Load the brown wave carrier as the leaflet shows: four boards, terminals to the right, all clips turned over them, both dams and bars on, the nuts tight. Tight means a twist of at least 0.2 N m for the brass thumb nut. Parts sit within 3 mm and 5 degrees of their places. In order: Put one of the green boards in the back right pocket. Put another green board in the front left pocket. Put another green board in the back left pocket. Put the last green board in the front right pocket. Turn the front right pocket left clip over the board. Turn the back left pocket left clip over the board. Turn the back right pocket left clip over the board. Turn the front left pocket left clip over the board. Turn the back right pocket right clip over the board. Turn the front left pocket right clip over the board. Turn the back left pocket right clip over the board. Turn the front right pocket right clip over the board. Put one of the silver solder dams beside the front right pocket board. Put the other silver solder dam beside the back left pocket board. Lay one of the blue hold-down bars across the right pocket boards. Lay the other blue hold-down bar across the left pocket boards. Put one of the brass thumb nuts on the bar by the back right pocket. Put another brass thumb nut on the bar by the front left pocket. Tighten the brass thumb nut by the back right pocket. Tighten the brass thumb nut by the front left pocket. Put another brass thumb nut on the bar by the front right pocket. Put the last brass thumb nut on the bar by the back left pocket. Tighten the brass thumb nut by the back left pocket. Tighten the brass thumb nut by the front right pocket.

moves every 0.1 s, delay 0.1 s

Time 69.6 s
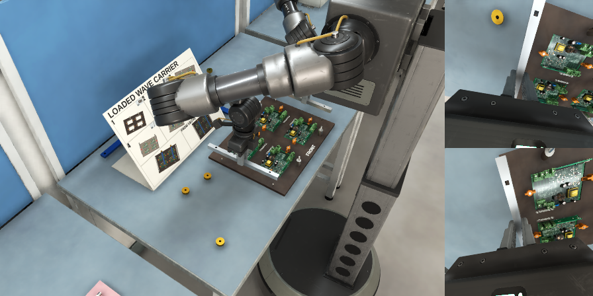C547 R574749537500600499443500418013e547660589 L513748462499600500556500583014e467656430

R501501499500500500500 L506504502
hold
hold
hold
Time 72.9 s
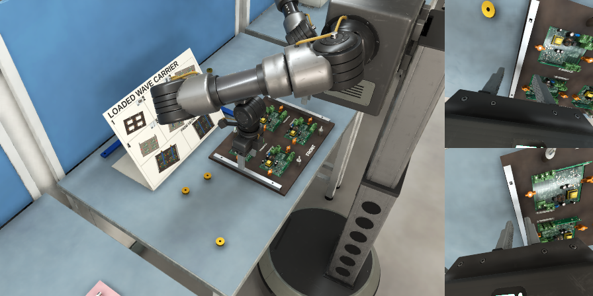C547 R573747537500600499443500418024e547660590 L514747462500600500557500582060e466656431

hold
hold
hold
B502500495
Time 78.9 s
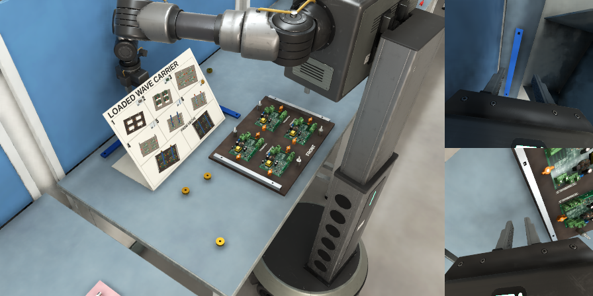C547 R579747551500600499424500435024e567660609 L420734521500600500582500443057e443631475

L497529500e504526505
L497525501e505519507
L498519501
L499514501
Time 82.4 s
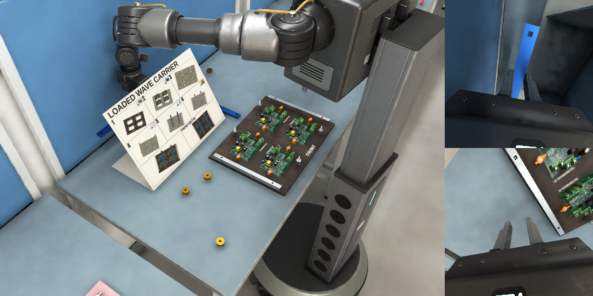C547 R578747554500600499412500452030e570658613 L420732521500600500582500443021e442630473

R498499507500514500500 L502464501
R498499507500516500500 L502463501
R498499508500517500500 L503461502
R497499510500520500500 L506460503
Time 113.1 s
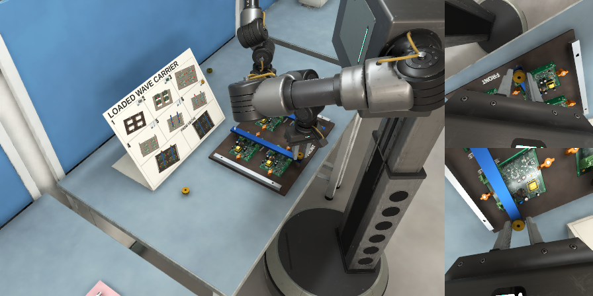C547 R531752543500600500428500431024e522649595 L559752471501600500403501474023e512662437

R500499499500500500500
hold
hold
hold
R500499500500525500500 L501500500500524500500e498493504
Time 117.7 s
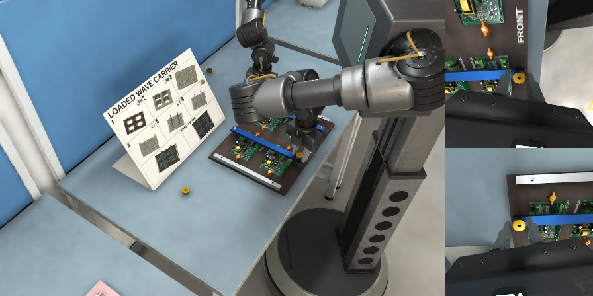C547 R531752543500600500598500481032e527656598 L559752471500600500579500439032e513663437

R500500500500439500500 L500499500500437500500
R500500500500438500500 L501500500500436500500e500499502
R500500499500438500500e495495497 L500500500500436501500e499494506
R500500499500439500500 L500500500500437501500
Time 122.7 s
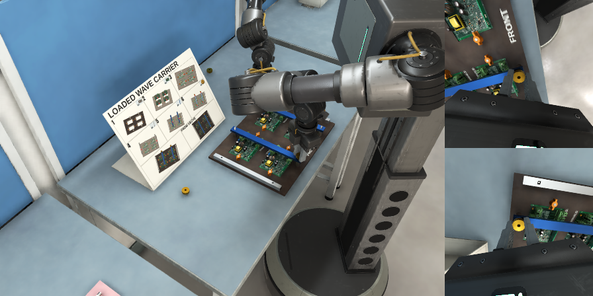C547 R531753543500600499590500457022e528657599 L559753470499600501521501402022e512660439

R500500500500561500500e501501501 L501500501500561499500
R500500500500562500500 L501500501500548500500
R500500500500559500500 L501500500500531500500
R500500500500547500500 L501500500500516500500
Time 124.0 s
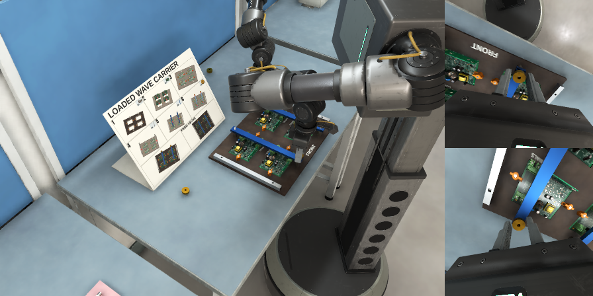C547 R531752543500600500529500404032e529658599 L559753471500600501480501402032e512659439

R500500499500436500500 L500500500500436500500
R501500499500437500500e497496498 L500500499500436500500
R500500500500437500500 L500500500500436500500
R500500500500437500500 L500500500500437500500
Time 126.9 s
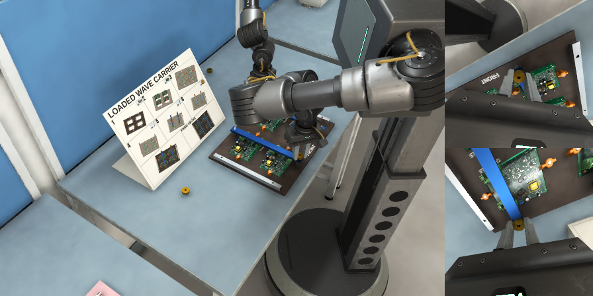C547 R531752543500600500428500431022e522650594 L559753471501600500404501473022e513664436

R500500500500550500500e502503500 L501500500500550500500
R500500499500564500500 L500500500500563500500
R500500499500563500500 L500500500500562500500e498488509
R500500499500563500500 L500500500500563500500
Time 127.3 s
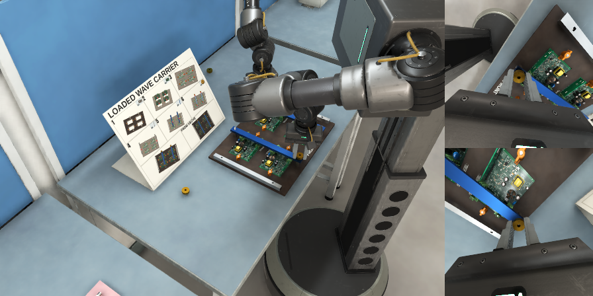C547 R531752543500600500401500489022e523651595 L559753471501600500407501537022e512661438

R500500499500564500500e502502501 L500500500500564500500e500499502
R500500499500564500500 L500500500500564500500
R500500499500564500500 L500500500500564500500
R500500499500564500500 L500500500500564500500e500496505
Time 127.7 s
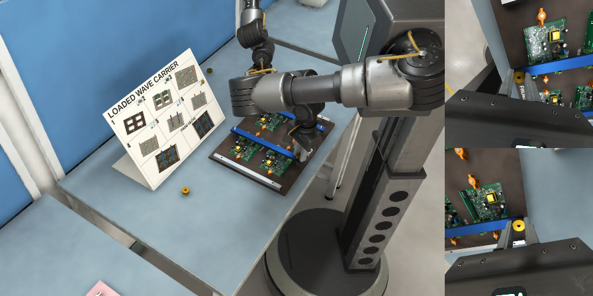C547 R531753543500600500429500570022e524652596 L559753471500600499471501596022e512659440

R500500499500563500500 L500500500500563500500e500505497
R500500499500563500500 L500500500500563500500
R499500499500563500500e502502501 L500500500500563500500
R499500499500564500500 L500500500500564500500e500501499
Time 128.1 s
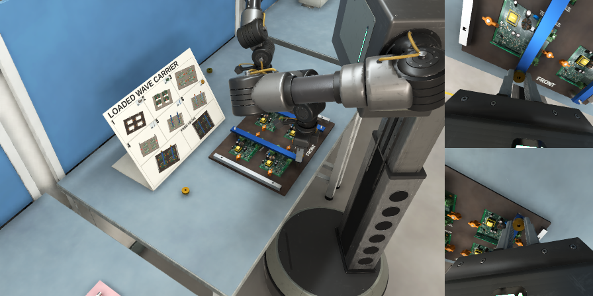C547 R531753543500600500510500600022e525654597 L559753470500600499555501583022e512659440

R499500500500564500500 L500500501500563500500
R499500500500564500500 L500500501500564500500
R499500500500563500500e502503501 L500500501500564500500e499496503
R500500500500563500500 L500500501500563500500e500505495
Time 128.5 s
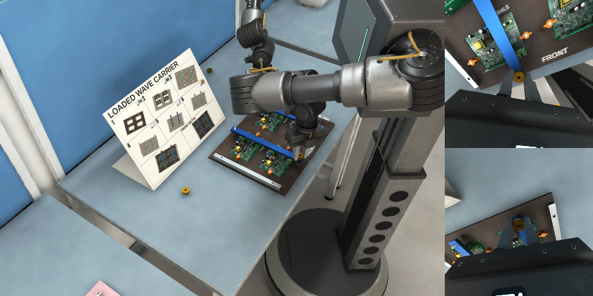C547 R531753543500600500583500555022e527656598 L559753470499600500600501510022e512659441

R499500500500564500500 L500500501500564500500
R499500500500563500500 L500500501500563500500
R500500500500564500500 L500500501500563500500e499501497
R500500500500564500500 L500500501500564500500e500506494
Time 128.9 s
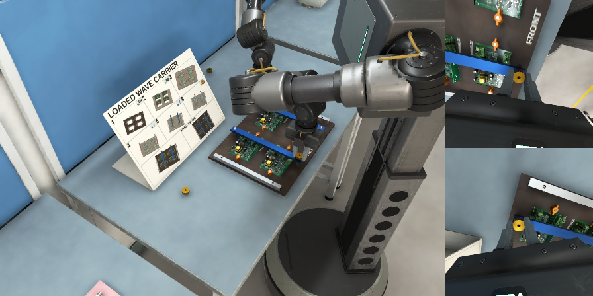C547 R531753543500600500595500470022e528657599 L559753470499600500570501429022e512659440

R500500500500563500500 L501500501500563500500
R500500500500563500500e502502501 L501500501500563500500
R500500500500561500500 L501500501500561500500e499497501
R500500500500548500500 L501500501500548500500e500505495
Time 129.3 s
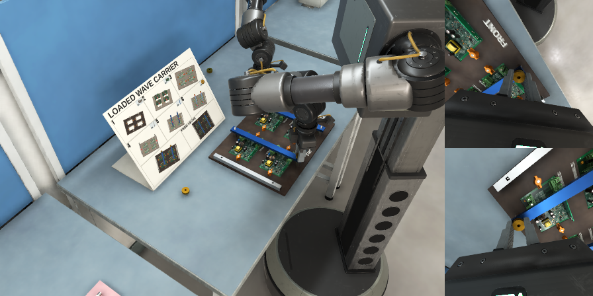C547 R531753543500600500538500407022e529658599 L559753471500600501489501401022e512659439

R500500500500533500510 L501500500500533500510
R500500500500517500500 L501500500500517500500
hold
hold
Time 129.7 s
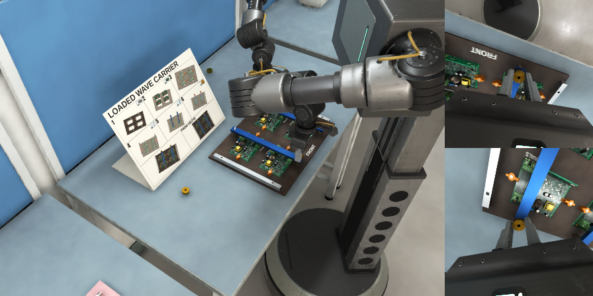C547 R531753543500600500497500400032e529659599 L559753471500600501451501413032e512660438

hold
hold
R500500499500477500500 L500500500500477500500
R500500500500454500500 L500500500500454500500
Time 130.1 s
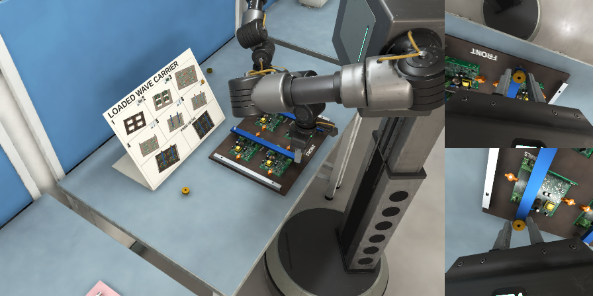C547 R531753543500600500508500400032e529659599 L559753471500600501460501408032e512661438

R500500500500442500500e497496500 L500500500500442500500
R500499500500441500500 L499499500500441500500
R500499499500441500500 L500500500500441500500
R500500500500441500500e497496499 L500500500500441500500e500498503
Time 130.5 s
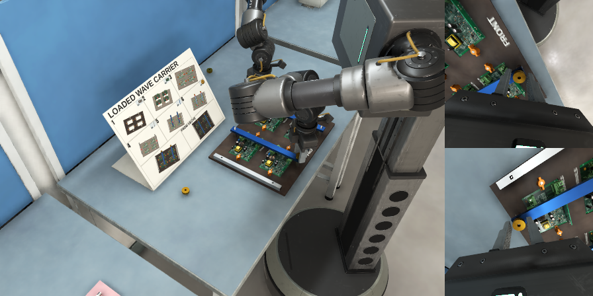C547 R531753543500600500578500438032e528658599 L559753471500600501540501408032e513664436

R500500500500442500500 L500500500500442500500
R500500500500441500500 L499499500500441500500
R501500500500440500500e497496498 L501500500500440500500e501503499
R500500499500440500500 L500500499500440500500e499494505
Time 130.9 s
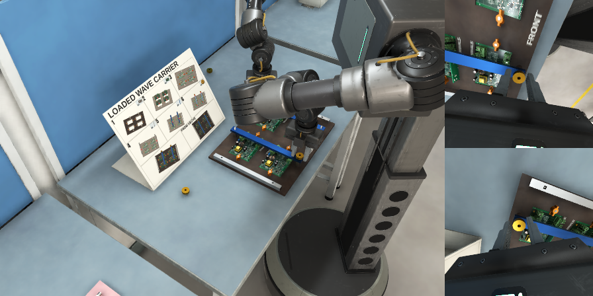C547 R531753543500600500599500515032e527656598 L559753471500600500594500467032e513664436

R500500499500441500500 L500500499500441500500
R500500500500441500500 L500500500500441500500
R500499500500442500500e497495498 L501500500500441500500e501503499
R500499500500441500500 L500500500500441500500e500494505
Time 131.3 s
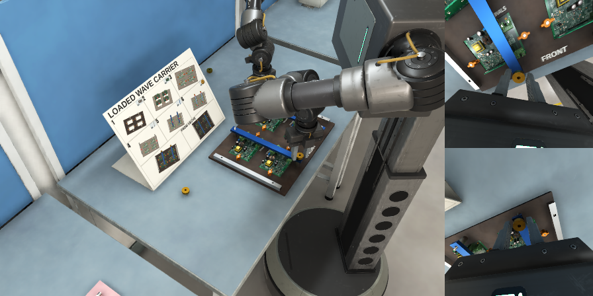C547 R531753543500600500556500583032e526655597 L559753471500600500588500547032e513664437

R500500500500441500500 L500500499500441500500
R500500500500440500500 L500500500500441500500
R500500500500441500500 L500500500500441500500e501504498
R500500500500441500500e496495498 L500500500499441500500e499494504
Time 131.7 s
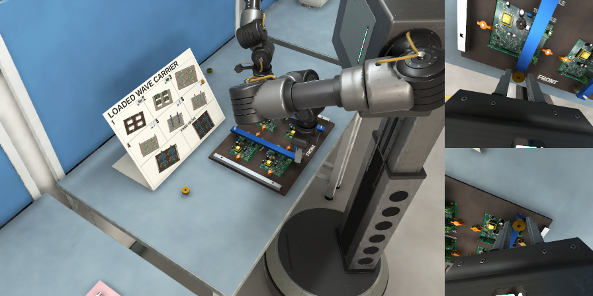C547 R531753543500600500477500597032e524653596 L559753471500600500526500597032e513664436

R500500500500441500500 L500500499499441500500
R500500500500441500500 L500500500500441500500e500502497
R500500500499441500500 L501500500500440500500e500504496
R500499499499443500500 L500499500500443500500e498495502
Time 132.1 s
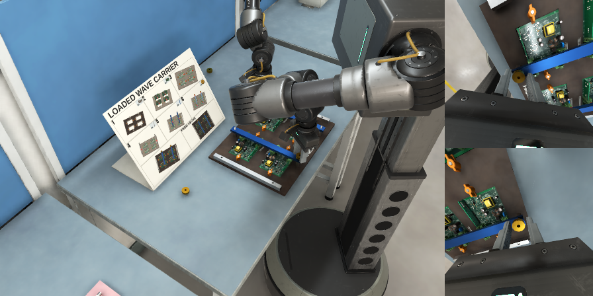C547 R531753543500600500413500549032e523652595 L559753471501600500446501584032e513664436

R500499500500455500500 L500500500500455500500
R501500500500468500468 L500500500500469500468
R501500500500484500500 L501500500500484500500
hold
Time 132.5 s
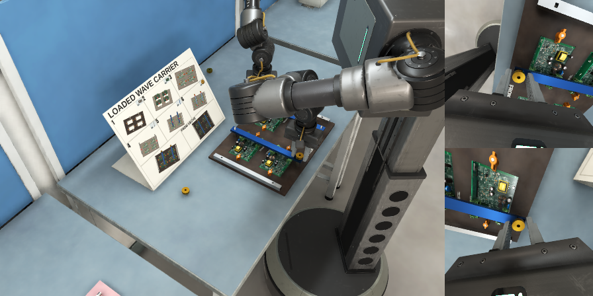C547 R531753543500600500400500503025e523651595 L559753471501600500413501550023e513663436

L500500500
hold
hold
R500500500500523500500 L500500500500523500500e499494504
R500500500500546500500 L500500500500546500500
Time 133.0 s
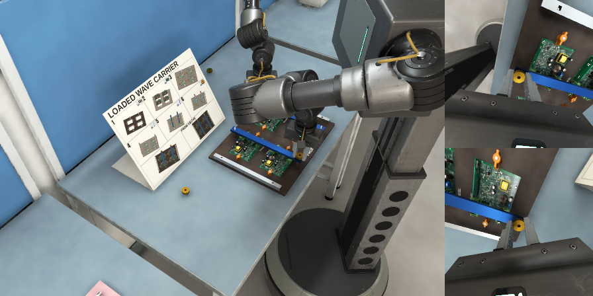C547 R531753543500600500401500512022e523651595 L559753471501600500418501557022e513663437

R500500500500559500500e501502501 L500500500500558500500
R500500500500560500500 L500500500500559500500
R500500500500559500500 L500500500500559500500
R500500500500560500500 L500500500500559500500e501501500
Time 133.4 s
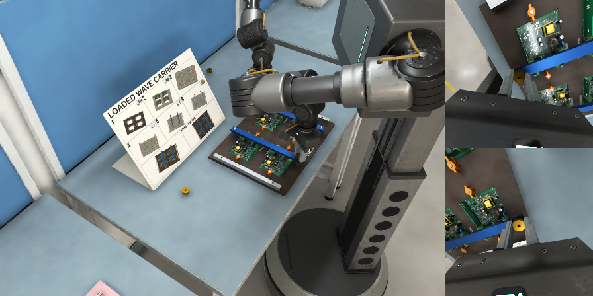C547 R531753543500600500441500581022e524653596 L559753470500600500486501599022e512660440

R500500500500560500500 L500500500500559500500
R500500500500559500500e502502501 L500500500500558500500
R500500499500559500500 L500500500500559500500e500500501
R500500499500559500500 L500500500500558500500e501505497
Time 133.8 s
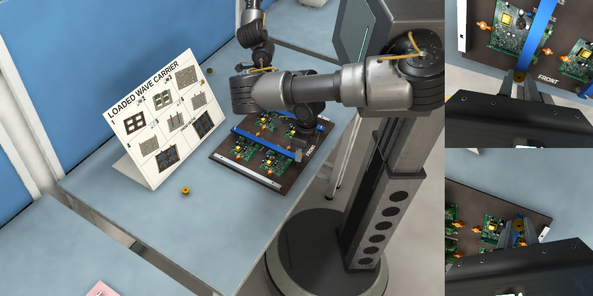C547 R531753543500600500521500598022e525654597 L559753470500600499563501578022e512659440

R500500499500560500500 L500500500500559500500
R500500499500560500500 L500500500500559500500
R500500499500560500500 L500500501500559500500e500499501
R500500499500558500500 L500500501500558500500e500504497
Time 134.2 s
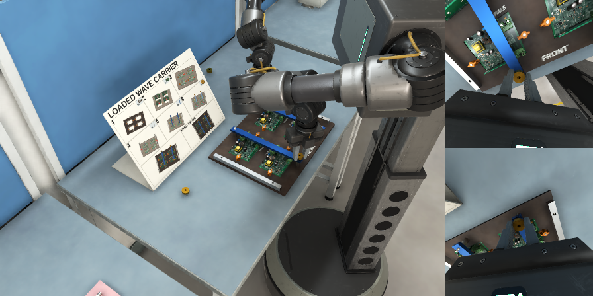C547 R531753543500600500586500550022e526656598 L559753470499600500600501507022e512659440

R500500499500553500500 L500500501500559500500
R500500499500546500500 L500500501500558500500
R499500499499538500500e501500500 L500500501500553500500e500502496
R499500499499530500500 L500500501500546500500
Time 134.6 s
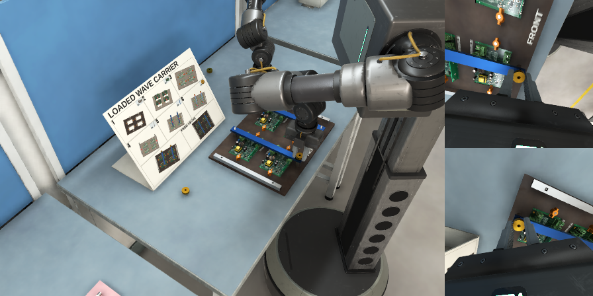C547 R531753543500600500599500488022e527657598 L559753470499600500575501434022e512660439

R499500499500521500500 L500500501500537500500e500504496
R499500499500515500500 L500500501500530500500
R499500500500508500500 L500500501500521500500
L500500500500515500500
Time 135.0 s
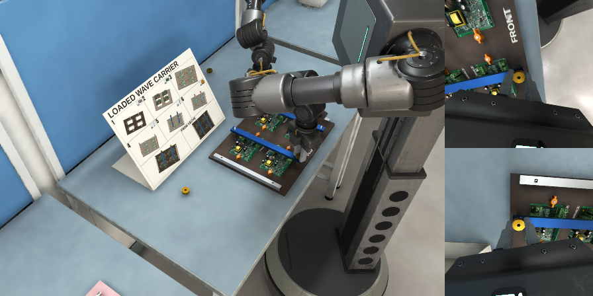C547 R531753543500600500595500467023e527657598 L559753471499600500542501409023e512660439

L500500500500509500500
hold
hold
R500500500500501500510 L500500500500501500510
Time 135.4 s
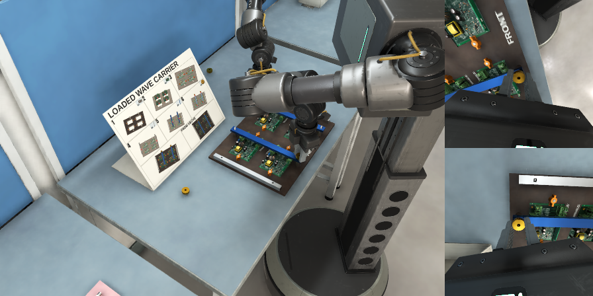C547 R531753543500600500594500467023e528657598 L559753471500600500536500407023e512660439

R500500500500501500509 L500500500500501500509
hold
hold
L500500500
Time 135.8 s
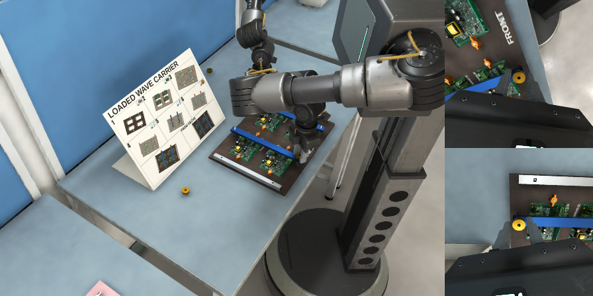C547 R531753543500600500594500466032e528657598 L559753471500600500535500406032e512660439

hold
hold
R500500500
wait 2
R500488501 L500488500
R499477503500497500500 L497476499500497500500
R491472511500486500500 L483471495500484500500
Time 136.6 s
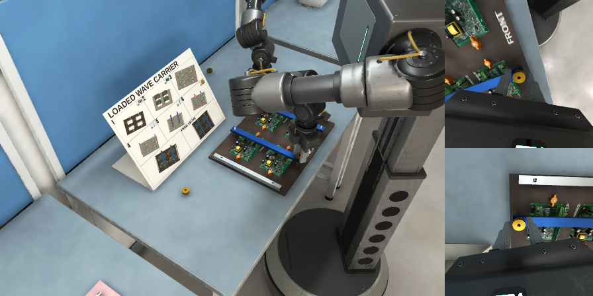C547 R531750543500600499594500466032e527654599 L559750471500600500535500406032e511656440

R483475521500472500513 L468474491500468500513
R476481529500462500500 L456481487500457500500
R473486533500457500500 L450487486500452500500
R473492535500455500500e516481519 L449492485500450500500
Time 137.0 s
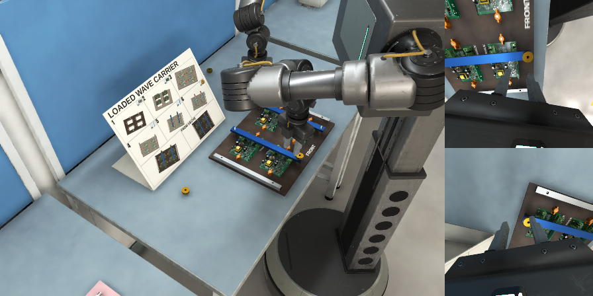C547 R524741552500600499600500506045e532645608 L545741467500600500573500431045e505647426

R473494536500454500500 L449494485500449500500
R473497536500454501500 L450497485500450500500
R473498535500455501500 L449498486500450500500e497492465
R473500536500454501500 L448500485500449500500e499494469
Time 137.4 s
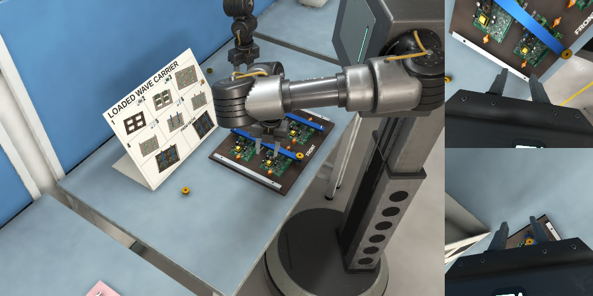C547 R513739566500600500577500564045e538639614 L525739461500600500600500495045e502644410

R472500535500454500500 L448501486500449501500
R472501535501454500500 L449502485500450501500
R472502535500454501500 L449502485500450500500
R473503535500454501500e497493499 L449503485500449500500
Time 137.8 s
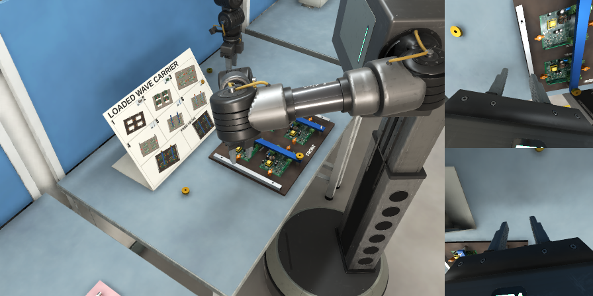C547 R502739581501600500523500597045e539636615 L504739455500600499578500562045e503644400

R473504535500455501500e494494496 L449504486500450501500
R473505535500454501500e489497493 L449505486500450501500
R473507535500454500500e488498490 L448507485500450501500
R474510533501456501500e486501488 L451510486500452501500
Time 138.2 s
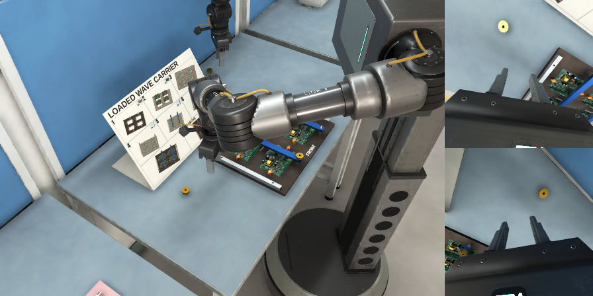C547 R491741595500600499461501592045e536635612 L483741450501600500518500598045e503647399

R475510531501460501500 L454511488500455501500
R481512525500468501500 L465513491500465501500
R487512517500478500500e490513489 L477513494500477501500
R495508508500489500500e497511495 L489508498500489501500
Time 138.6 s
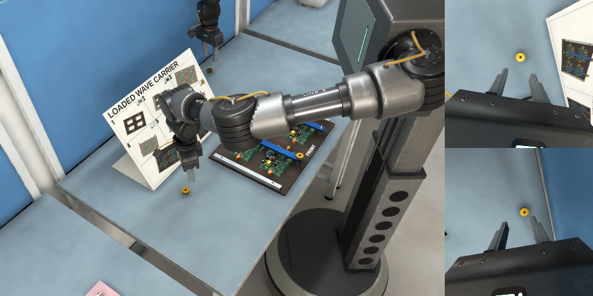C547 R482746607500600499421501561045e530638607 L466746445501600500462500593045e504651406

L496503499
R501500500
hold
hold
